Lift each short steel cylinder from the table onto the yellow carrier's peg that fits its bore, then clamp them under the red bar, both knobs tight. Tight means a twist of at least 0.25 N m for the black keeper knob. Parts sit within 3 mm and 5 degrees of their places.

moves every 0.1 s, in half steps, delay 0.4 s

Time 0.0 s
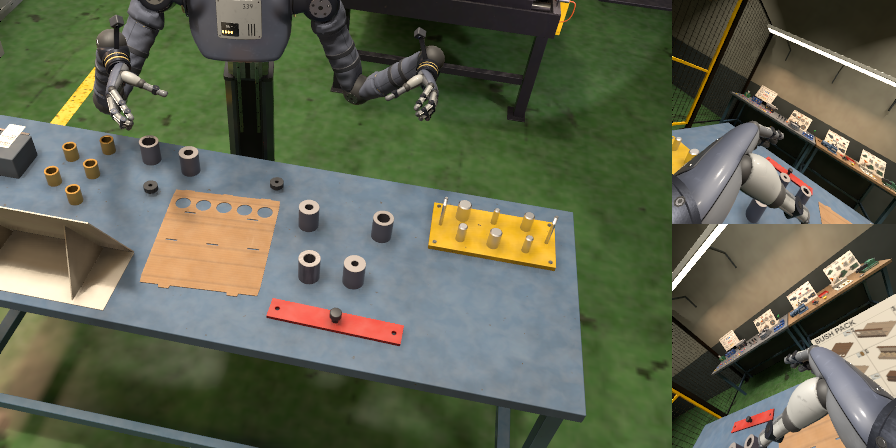C546 R398745580583529452450500413096t515488623i521606624m504606625r487607622l472604602e349801660 L554763617426525438444528578096t515512623i521394624m504394625r487393622l472396602e529813701

hold
B497500496
B489500484
B478501468
R496496509 L496496507 B468501452
L494494508 B460502442
R496498509 B454503433
B451503429
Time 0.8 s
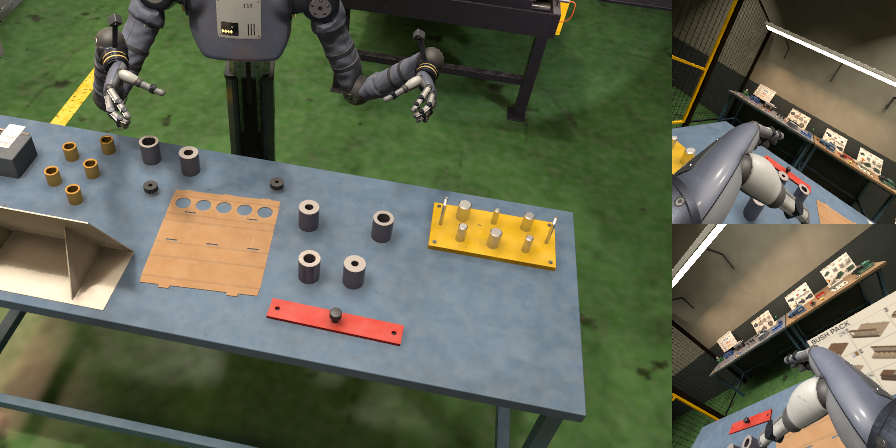C546 R392746585580529448446501416096t515488623i521606624m504606625r487607622l472604602e347801669 L549764615423526442448528581096t515512623i521394624m504394625r487393622l472396602e529813701

B451503430
R502498500 B454503434
B459502441
B467502453
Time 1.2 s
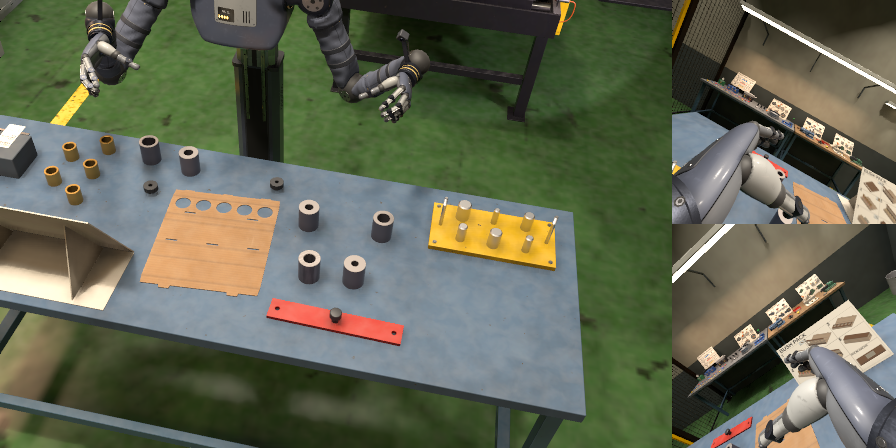C546 R371745613571529436433500426096t515488623i521606624m504606625r487607622l472604602e341801697 L531763616414526455462528588096t515512623i521394624m504394625r487393622l472396602e526813703

R502502493 B476501466
L502504493 B487501482
R502502491
L503502495
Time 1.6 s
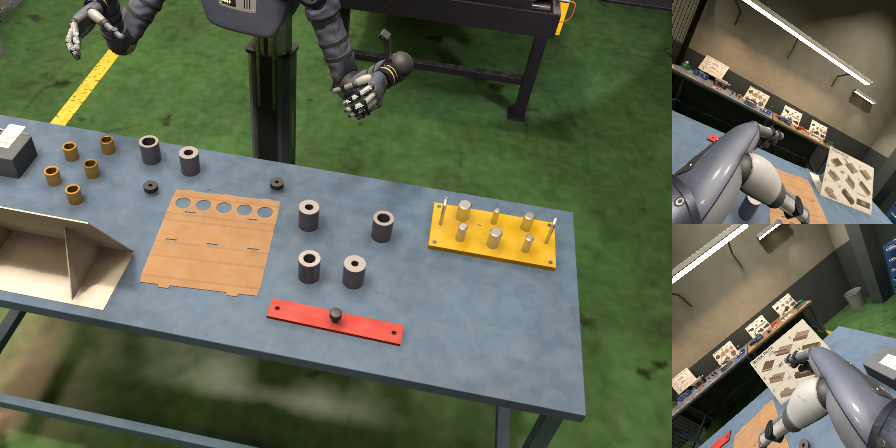C546 R354745648557529423420500440096t515488623i521606624m504606625r487607622l472604602e341801737 L512763620407525472480529594096t515512623i521394624m504394625r487393622l472396602e523813706

hold
hold
L499498504
hold
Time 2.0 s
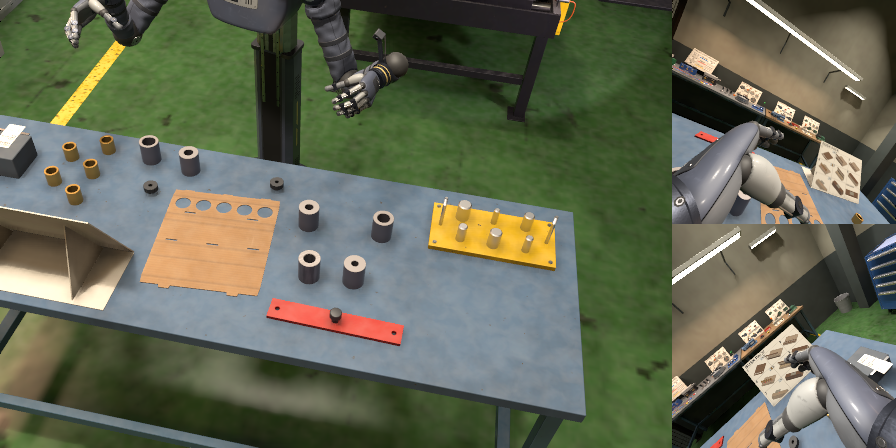C546 R352745656554529421417500444096t515488623i521606624m504606625r487607622l472604602e343801750 L508763621406525477484528595096t515512623i521394624m504394625r487393622l472396602e523813707

hold
hold
B500500500
R504498501500498498500
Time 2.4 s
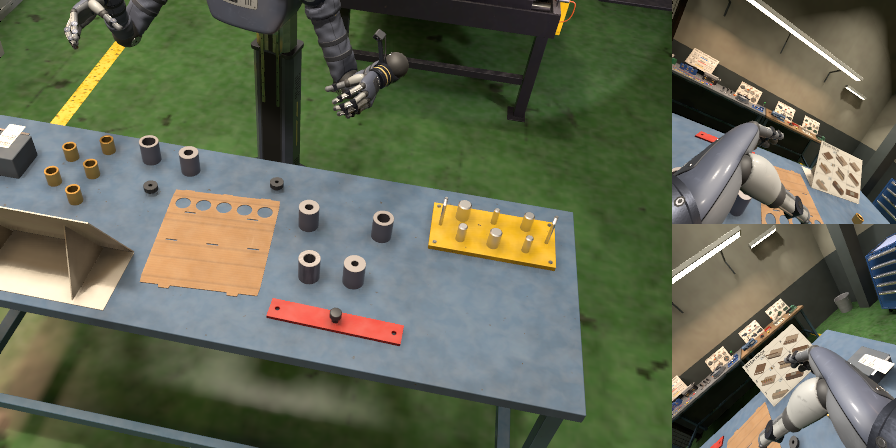C546 R352745656554529421417500444096t515488623i521606624m504606625r487607622l472604602e343801749 L508763621406525477484528595096t515512623i521394624m504394625r487393622l472396602e523813707

R513498501499496496500e496496501
R520496497500492492500e491494504
R528496497499488488500e487492505
R534494497500484484500e485490506
